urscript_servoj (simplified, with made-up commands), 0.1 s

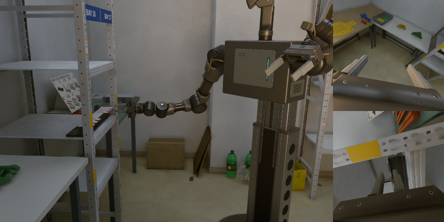R joints -17 31 31 86 14 -7 -56, 407 -792 935, 71 -70 0, 0 0 -100, 24. L joints 1 121 17 142 -35 -9 -39, 465 328 1264, 77 -28 -58, -34 -94 0, 110. Torso joints 786. Base. Camera 1327 806 1380, -62 -74 -25, -77 64 0
right: servoj([-0.2900, 0.5467, 0.5452, 1.5059, 0.2529, -0.1305, -0.9697])
right: rq_move(199)
left: servoj([0.0212, 2.1175, 0.3041, 2.4832, -0.6177, -0.1485, -0.6888])
left: rq_move(0)
set_torso([0.786])
set_base([0.000, 0.000, 0.0000])

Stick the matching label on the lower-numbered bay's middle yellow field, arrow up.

right: servoj([-0.2310, 0.5832, 0.5300, 1.4223, 0.2357, -0.1087, -0.9602])
set_base([0.000, 0.000, 0.0006])
